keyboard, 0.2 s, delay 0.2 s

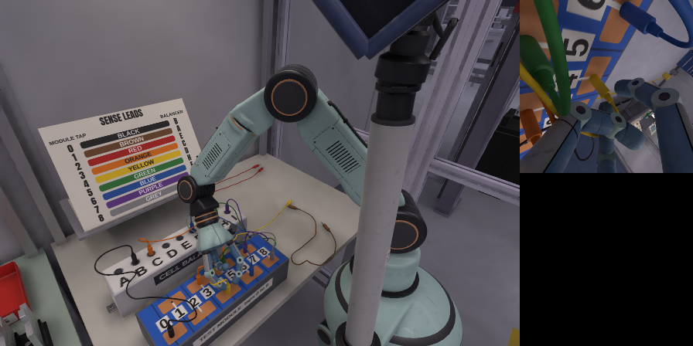R -66 616 447, 35 72 -59, 43 -69 -58, 27, tips 0 28 100, 17 9 146, -16 9 146. Base. Camera 742, 2 54 84, 100 -3 0

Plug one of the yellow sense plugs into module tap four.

> a1 r20 w10 i2 e1 j2
